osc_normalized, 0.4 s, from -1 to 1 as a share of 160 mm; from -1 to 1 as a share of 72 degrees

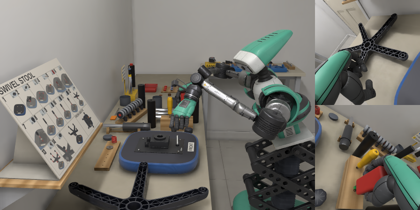R 537 -150 163, 5 2 -100, 95 -30 4, 34, tips -1 22 122, 23 67 125, 7 75 126, -14 75 121, -28 68 109. L 545 415 232, 7 -2 -100, -50 -86 -2, 11, tips 18 -29 106, 17 -65 108, 7 -43 74, -10 -40 66, -21 -39 59. Base. Camera 488 1683 777, 10 -94 -32, -99 -10 -2

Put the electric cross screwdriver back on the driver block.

[-0.001, 0.006, 0.243, 0.000, 0.000, 0.000, 0.18, -0.040, -0.142, 0.027, 0.009, 0.084, 0.020, 0.009, 0.071, 0.014, -0.009, 0.042, 0.001, 0.000, 0.026, 0.000, 0.000, 0.000, 0.000, 0.000, 0.000, 0.000, 0.78, 0.000, 0.000, 0.000, 0.000, 0.000, 0.000, 0.000, 0.000, 0.000, 0.000, 0.000, 0.000, 0.000, 0.000, 0.000, 0.000, 0.000, 0.000]
